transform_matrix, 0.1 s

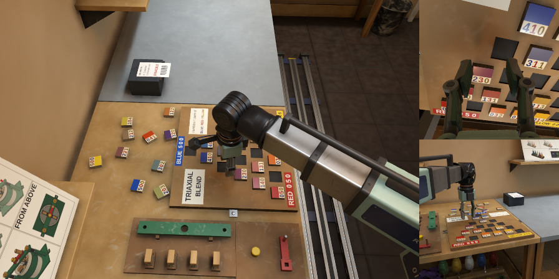R 559 -370 68, 0 -1 -100, 24 -97 0, 45. Base. Camera 594 131 842, 2 -60 -80, -100 -3 0
matrix: 0.970 0.242 -0.001 0.559 0.242 -0.970 -0.005 -0.370 -0.002 0.005 -1.000 0.068; gripper: 0.045
base: 0.000 0.000 0.000

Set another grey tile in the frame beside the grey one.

matrix: 0.936 0.351 -0.002 0.626 0.351 -0.936 0.003 -0.346 0.000 -0.004 -1.000 0.065
